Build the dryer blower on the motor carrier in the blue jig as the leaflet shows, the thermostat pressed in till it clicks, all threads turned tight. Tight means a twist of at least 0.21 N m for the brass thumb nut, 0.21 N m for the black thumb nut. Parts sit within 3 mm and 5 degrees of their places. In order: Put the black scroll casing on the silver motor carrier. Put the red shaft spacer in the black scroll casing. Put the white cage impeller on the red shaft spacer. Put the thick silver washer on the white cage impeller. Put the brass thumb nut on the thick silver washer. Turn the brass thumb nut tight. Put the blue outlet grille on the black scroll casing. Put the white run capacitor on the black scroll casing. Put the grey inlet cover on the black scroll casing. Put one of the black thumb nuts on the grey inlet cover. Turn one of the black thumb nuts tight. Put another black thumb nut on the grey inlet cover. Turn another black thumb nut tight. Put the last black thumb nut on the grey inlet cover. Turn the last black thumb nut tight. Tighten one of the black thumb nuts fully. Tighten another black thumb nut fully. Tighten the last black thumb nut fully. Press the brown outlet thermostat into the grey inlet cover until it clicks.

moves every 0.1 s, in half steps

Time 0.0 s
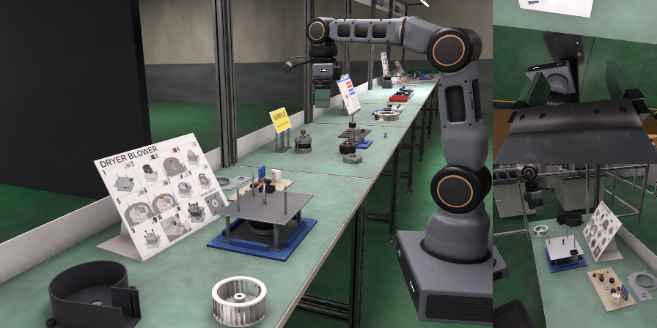C515 R553542554501600500516500599094e618505501

hold
hold
R500502500e502490499
Re504480499
Re503470497
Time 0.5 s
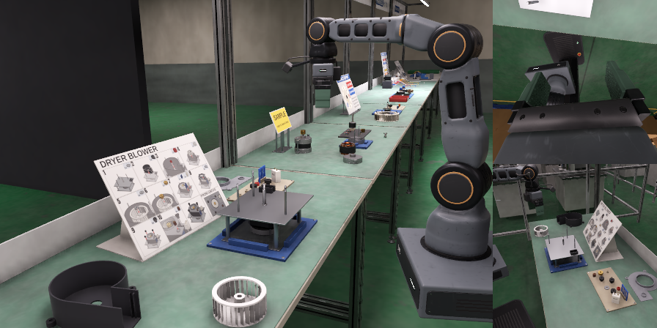C515 R553542554501600500516500599094e618503501

Re503466497
Re502464499
Re502464499
Re502464499
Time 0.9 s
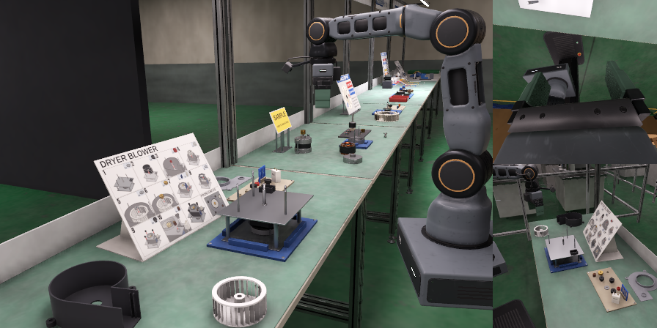C515 R553542554501600500516500599094e618495500

R500498500e500468500
Re500476500
hold
hold
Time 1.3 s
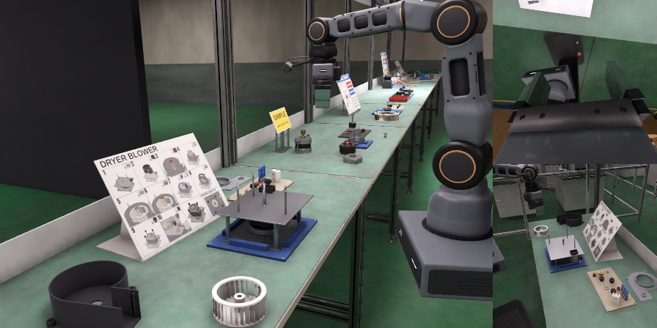C515 R553542554501600500515500599094e618490500

hold
hold
hold
B501500498
B509500490
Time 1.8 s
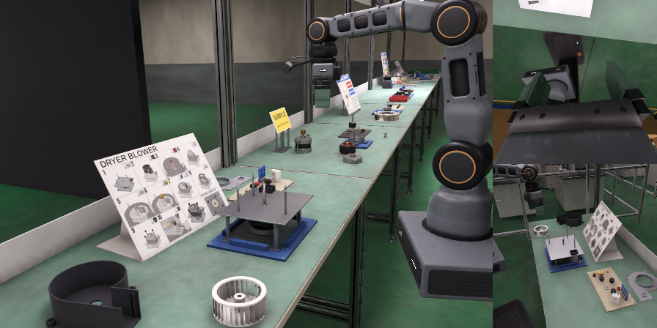C515 R553542554501600500516500599094e618490500

R498500501 B520500475
R494502502 B533499459
R497502503 B543498445
B552497436
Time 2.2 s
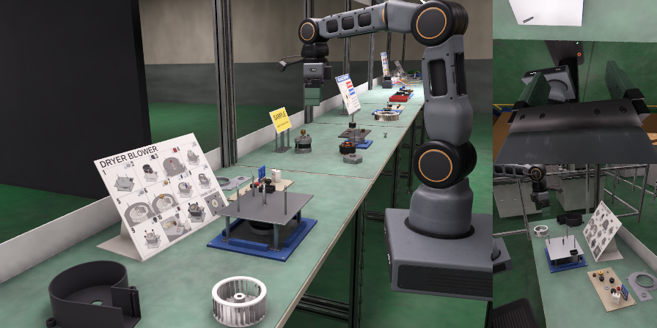C515 R548541566501600500526500596094e607490505

B557496431
B558496429
R501500502 B557496431
B555497436
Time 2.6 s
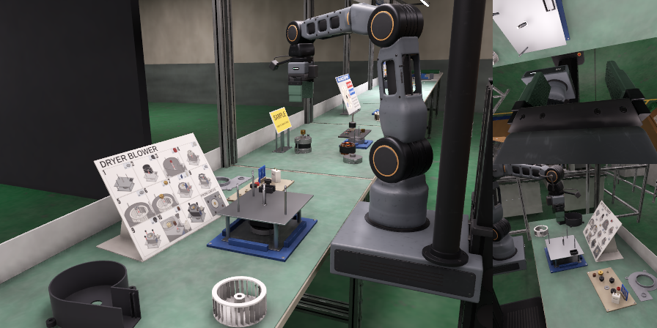C515 R542542591501600500546500589094e586490519

B547497445
B538498455
B526499469
R501498497 B514499486
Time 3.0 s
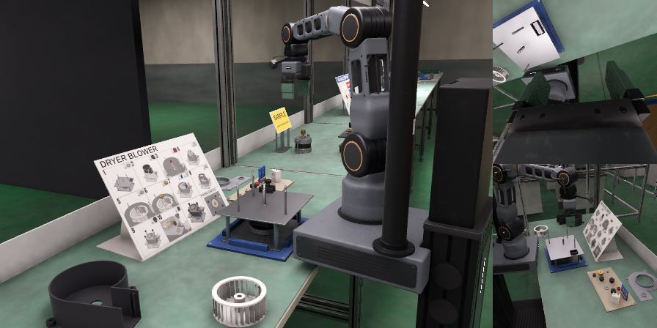C515 R540542608501600499558500581094e574490530

R500498496
hold
hold
hold
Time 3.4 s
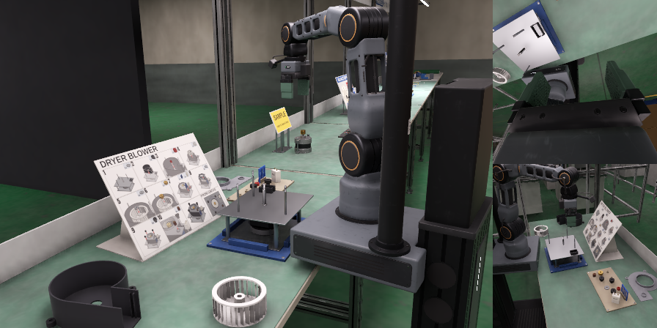C515 R540542608501600500559500581094e573490531

R492504490500502500460 B500500500
R485508478500504500460
R469516461500508500460
R456524442500510500500
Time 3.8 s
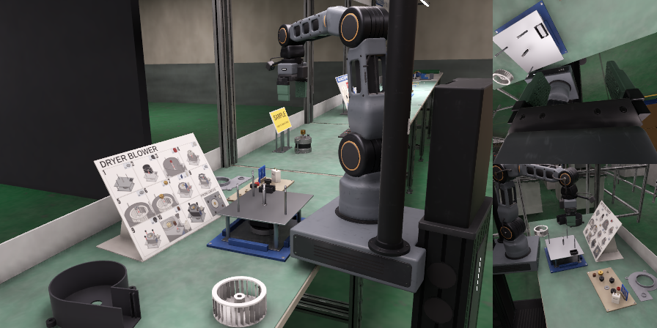C515 R536544604501600500561500579090e574490528

R446528429500512500460
R441530422498514501460
R440532420499514503460
R440532420499514503467
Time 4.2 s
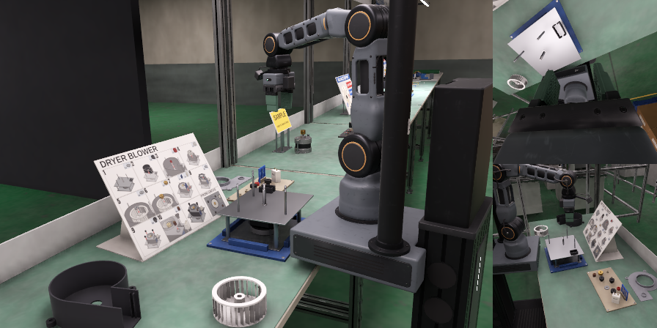C515 R525549590501600500568500573058e577490522

R440532418498514501500
R438532419500514500500
R439532421500514500500
R439530421498514501500
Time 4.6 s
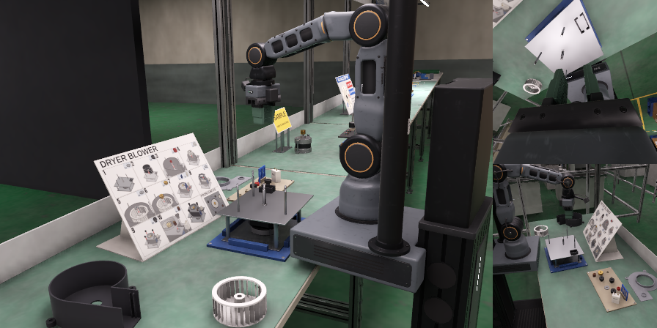C515 R512556572501600501575499566030e578490521

R438532419498516501500
R438532419498516501500
R438532419499514503500
R438532419499514503500
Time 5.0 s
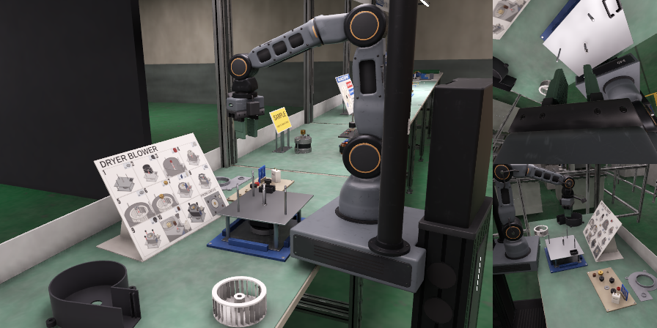C515 R497564553501600500583499556030e573490523

R438532419498514501500
R438532419498514501500
R439532421498514501500
R439532421498514501500
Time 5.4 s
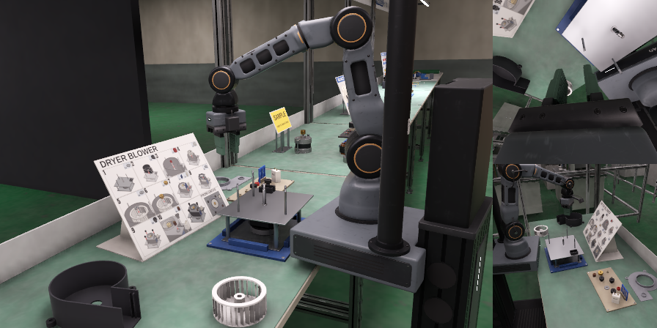C515 R484571535501600500588499547030e563491524

R436532420499516503500
R436532420499516503500
R438532419498514501500
R436532420498514501500
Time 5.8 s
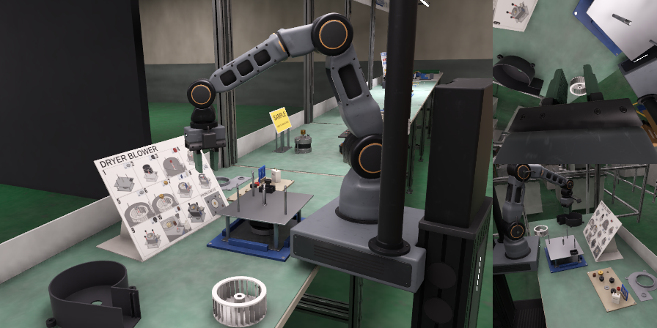C515 R471578518501600500593499537030e549495521

R436532420498514501500
R438532419498514501500
R438532419500514500500
R436532420501514502500
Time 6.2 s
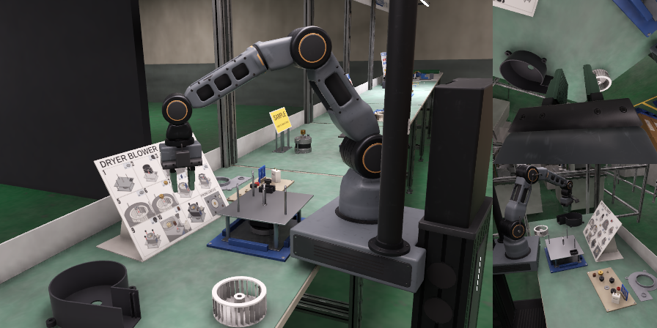C515 R458585501501600500596499527030e535503514

R436534420499514503500
R439532421498514501500
R439532421498516501500
R437534422498516501500
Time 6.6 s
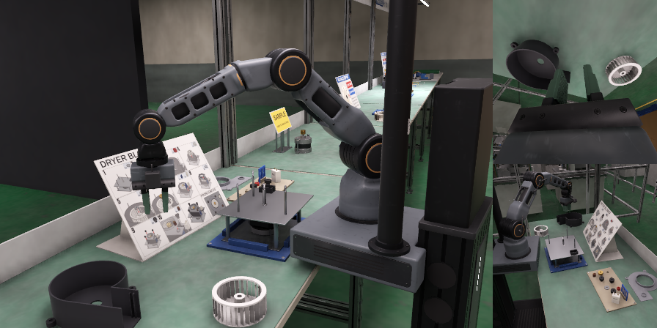C515 R444592483501600500599499516030e522515506

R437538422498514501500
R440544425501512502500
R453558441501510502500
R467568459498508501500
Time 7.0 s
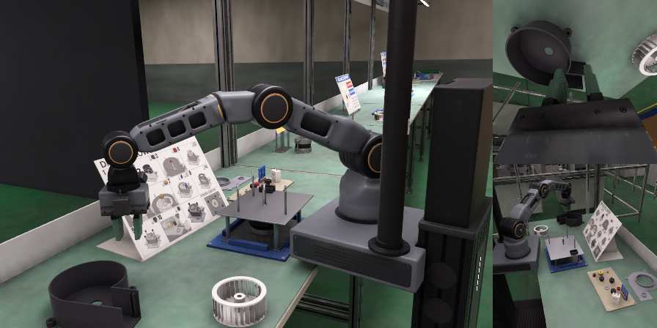C515 R433602468500600501600500507030e511535497

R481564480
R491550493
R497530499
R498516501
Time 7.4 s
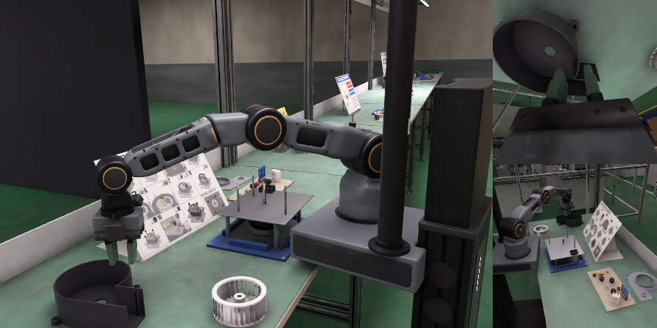C515 R430613465500600500600500505030e508544495

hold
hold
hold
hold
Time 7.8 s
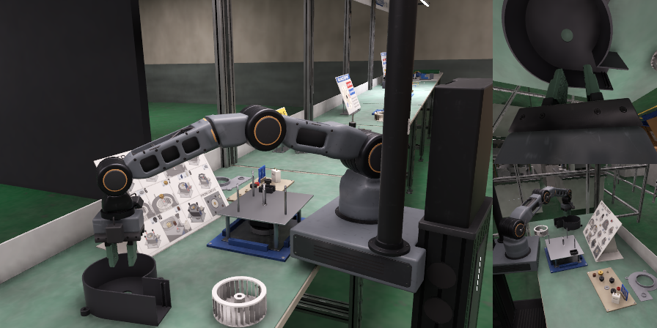C515 R430613465500600500600500505030e507544495

hold
hold
R512500508
R524500518
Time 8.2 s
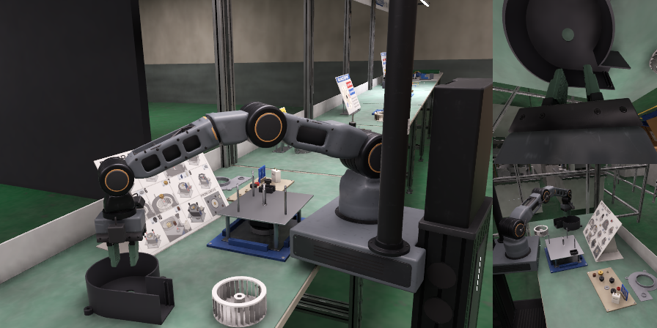C515 R432614466500600500600500505030e508543495

R542500531
R557500540
R559500539502500499500
R547500533
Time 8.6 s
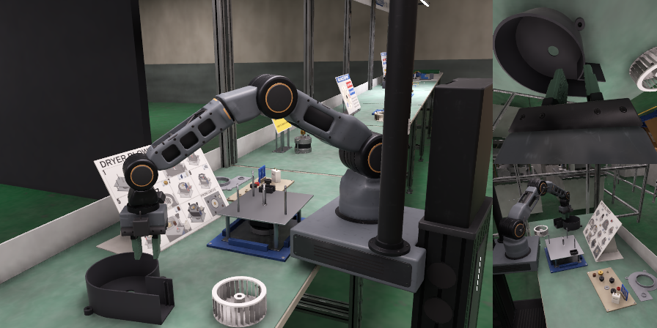C515 R443614474500600500600500505030e514527499

R527502519
R513500510500498500500
hold
R502498499500500500500
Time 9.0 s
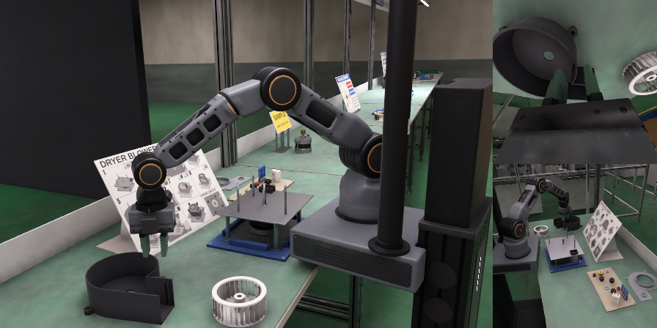C515 R446614476500600500600500506030e517523500

hold
R500500500
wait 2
R500512500
R500528500
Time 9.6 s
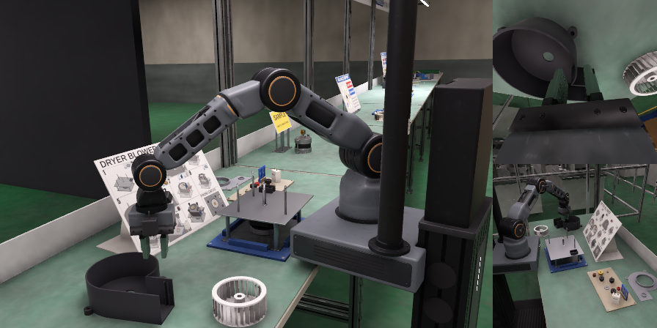C515 R446615476500600500600500505030e516524500

R500544500
R500554500
R500550500
R500542500
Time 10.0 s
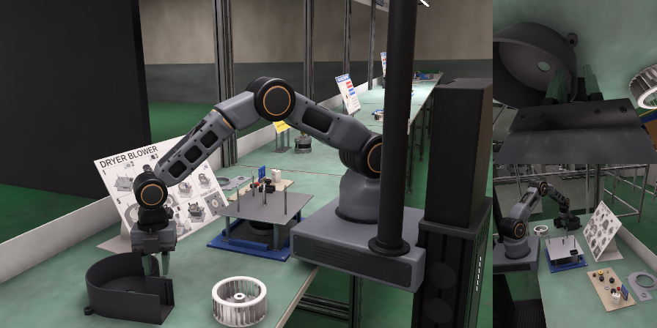C515 R446626476500600500600500505030e513529499

R500526500
R500512500
R500504500
hold
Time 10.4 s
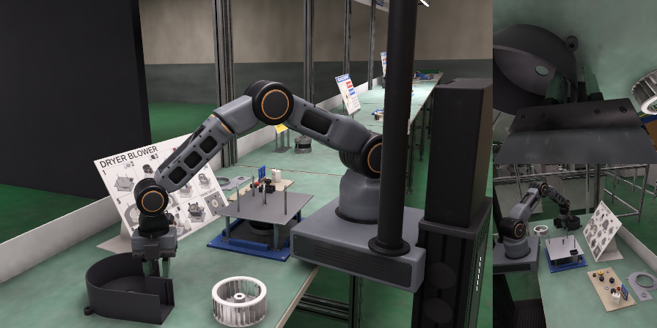C515 R446629476500600500600500505030e512531499

R500500500500500500470
hold
hold
hold
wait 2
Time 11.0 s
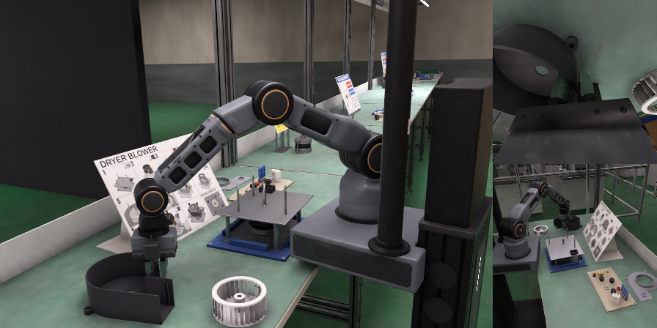C515 R446629476500600500600500505013e512531499

hold
hold
hold
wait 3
R500488500
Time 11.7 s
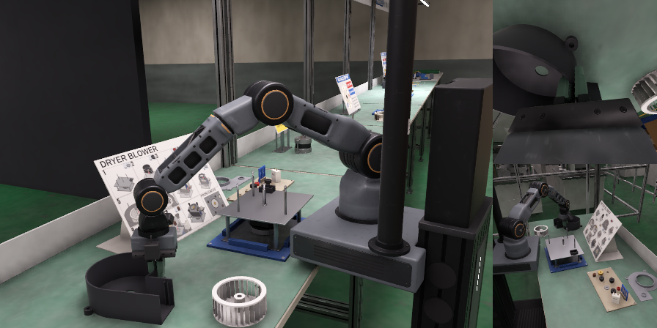C515 R446629476500600500600500505006e512531499

R501472502
R503446503
R505422507500498500500
R510408515500494500500
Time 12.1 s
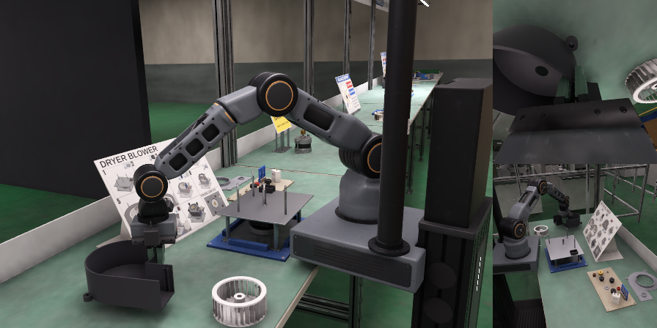C515 R446621476500600500600500506006e516525500

R517404526500490500500
R526408537500484500500
R534418549500480500500
R544430562501476502500
